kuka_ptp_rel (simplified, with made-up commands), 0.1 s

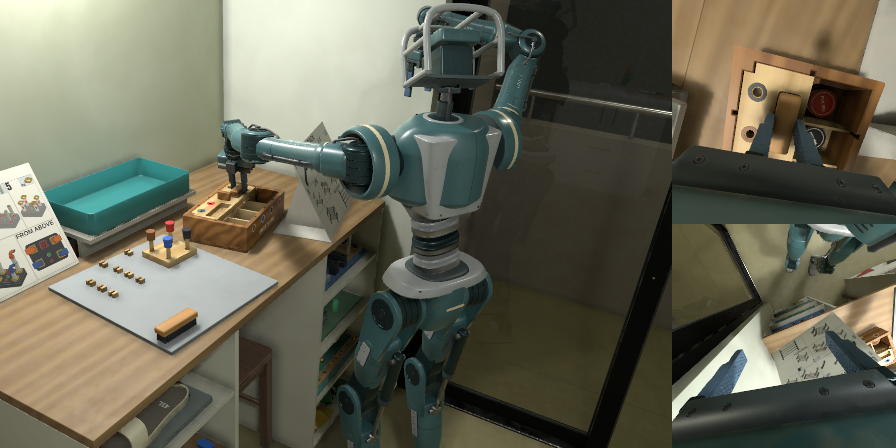R joints -21 142 60 103 -37 98 -145, 329 -172 472, 0 1 -100, -34 94 1, 110. L joints 85 29 -96 45 -80 71 -35, 646 271 107, 13 -16 -98, -76 -65 0, 28. Torso joints 490. Base. Camera -1042 1043 869, 74 -51 -43, -54 -84 7

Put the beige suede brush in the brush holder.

R: PTP_REL {A1 -0.07, A2 0.05, A3 -0.02, A4 -0.08, A5 -0.02, A6 -0.01, A7 -0.04}
L: PTP_REL {A1 -0.28, A2 -0.44, A3 0.06, A4 -0.91, A5 0.08, A6 -0.10, A7 -0.50}
L: GRIP(0.6)
